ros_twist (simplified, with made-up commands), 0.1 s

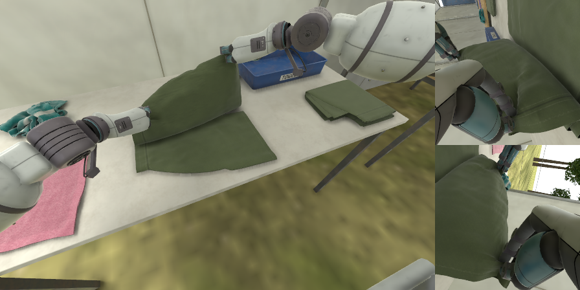R 786 -289 255, 89 1 -45, -1 100 0, 0, tips 21 51 152, 29 68 154, 6 67 153. L 733 80 133, 89 2 -47, -2 100 0, 0, tips 21 -53 151, 31 -70 155, 7 -62 152. Base. Head -20 52. Camera 221 -26 536, 58 -21 -78, -34 -94 0

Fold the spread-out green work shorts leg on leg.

right_twist: {linear: {x: 0.000, y: 0.000, z: 0.000}, angular: {x: 0.00, y: 0.00, z: 0.00}}
right_gripper: {position: 0.000}
right_thumb: {thumb_x: 0.000, thumb_y: 0.000, thumb_z: 0.000}
right_index: {index_x: 0.000, index_y: 0.000, index_z: 0.000}
right_middle: {middle_x: 0.000, middle_y: 0.000, middle_z: 0.000}
left_twist: {linear: {x: 0.000, y: 0.000, z: 0.000}, angular: {x: 0.00, y: 0.00, z: 0.00}}
left_gripper: {position: 0.000}
left_thumb: {thumb_x: 0.000, thumb_y: 0.000, thumb_z: 0.000}
left_index: {index_x: 0.000, index_y: 0.000, index_z: 0.000}
left_middle: {middle_x: 0.000, middle_y: 0.000, middle_z: 0.000}
cmd_vel: {linear: {x: 0.000, y: 0.000}, angular: {z: 0.00}}
head: {pan: 0.00, tilt: 0.00}
